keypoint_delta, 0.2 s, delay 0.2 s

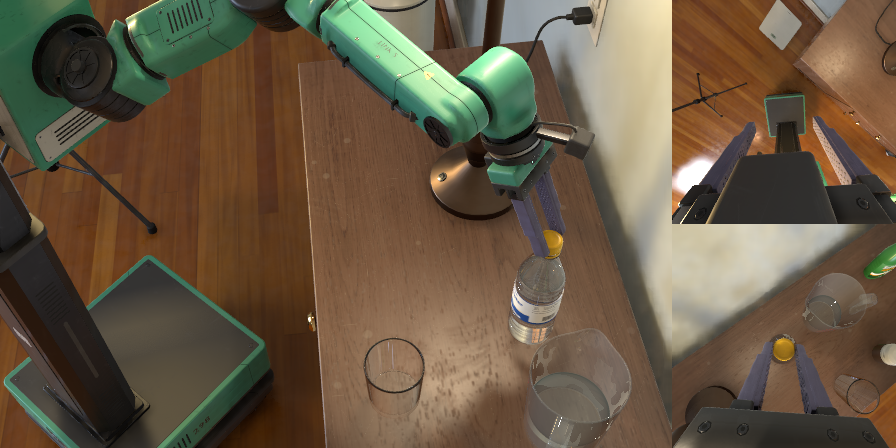R 214 877 629, 34 91 -25, -60 1 -80, 30. L -270 677 1173, 0 100 0, 76 0 -65, 80. Camera 1098, -5 80 60, 100 6 0

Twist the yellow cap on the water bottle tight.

R513506510462501450491500507 L502500499
